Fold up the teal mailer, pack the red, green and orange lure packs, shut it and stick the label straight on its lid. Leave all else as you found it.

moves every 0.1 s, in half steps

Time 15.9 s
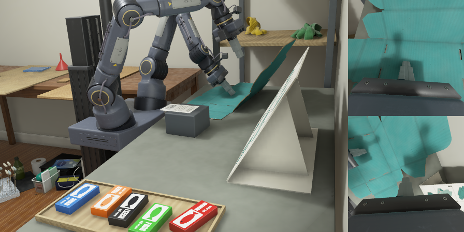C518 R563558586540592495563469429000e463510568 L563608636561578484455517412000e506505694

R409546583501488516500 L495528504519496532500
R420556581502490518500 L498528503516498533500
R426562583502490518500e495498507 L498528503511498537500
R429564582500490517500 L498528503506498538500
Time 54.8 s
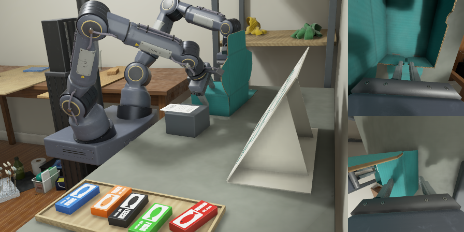C518 R532590576531577556463564433066e444514528 L559593626501600500412501548018e502514675

R518490534488500507500
R513496523487500508500
R507504512485500507500
R503516507479500513500
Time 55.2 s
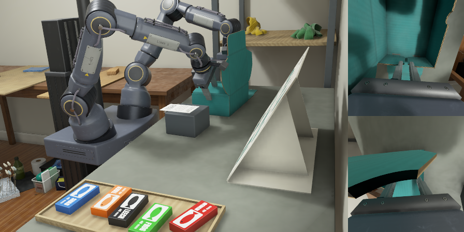C518 R535589581527583548460555427058e448513535 L560593626501600500412501548018e502514675

R502528504471500514496
R507538500455502506500
R511540495444504493488
R514536490437508489500
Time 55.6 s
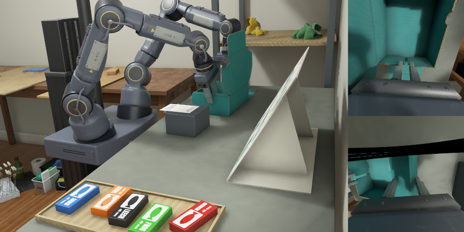C518 R535596580524595519456528415047e453510548 L560593626501600500412501548018e502514675

R517534490439510487482
R511520483452510484500
R507510483469506481490
R501506481485502487490
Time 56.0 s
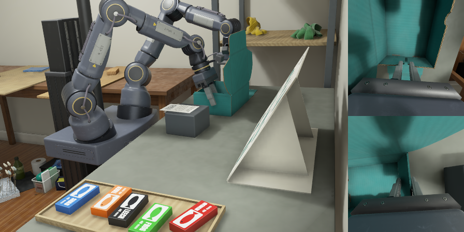C518 R538600577534592483452501412026e453508565 L560593626501600500412501548018e502514675

R497504479493502493490
R495504482498502496490
R496504485498502499490
R498504489497502501491
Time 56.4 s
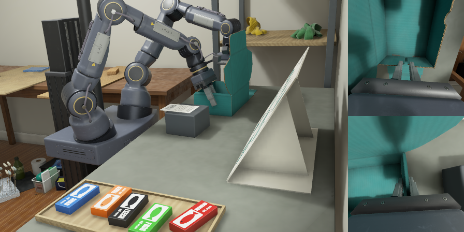C518 R537600576537591481452501412015e451508566 L560593626501600499412501548018e502514675

R498506489499502502492
R500518490
R498532492
R500542493497502501500e519510504
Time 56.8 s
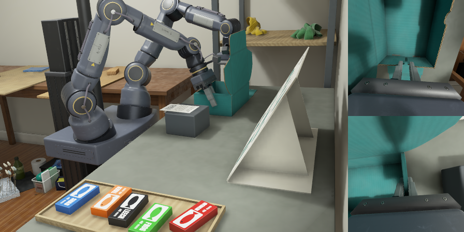C518 R537600575538591481452501412010e451508565 L560593626501600499412501548018e502514675

R500548493e523514506
R499548494
R498546496502502504497
R498546496
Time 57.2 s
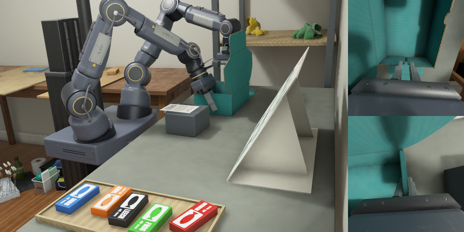C518 R537605575539590480453501412010e453509566 L560593626501600499412502548018e502514675

R498544496502504504497
R498542496501504506497
hold
hold
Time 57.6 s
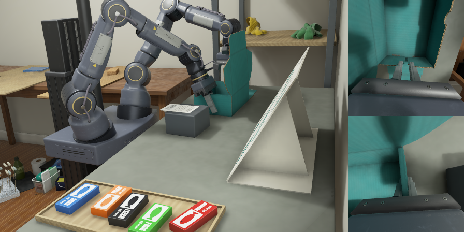C518 R537607575537591480452500412010e454510566 L560593626501600500412502548018e502514675

hold
hold
R499534494500502500497
R499534494500502500497
R499534494498502499497
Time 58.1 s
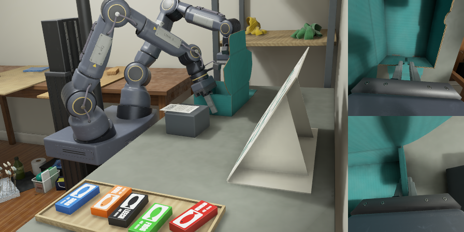C518 R537607575537591481453501412010e454509566 L560593626501600500412501548018e502514675

R499534494497502501497
R499534494498502499497
R499532494500502500497
R499532494498502499497
R499532494498502499497
R501524496498502499497 L494518498
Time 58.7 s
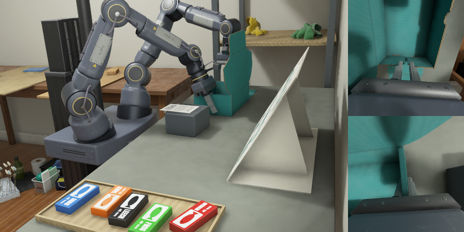C518 R537607575537591481453501412009e454509566 L560593626501600500412501548018e502514675

R499514494 L493512493
R499508494 L489506485
R501504496 L485500480
R501502496 L484488484
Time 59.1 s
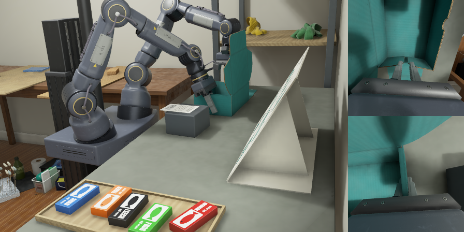C518 R537607575537591480453500412009e454509566 L558592623500600500412500548020e502514674

L488474497500500500494
L501466527500500500500
L516468555500494500489
L527476570500470500500
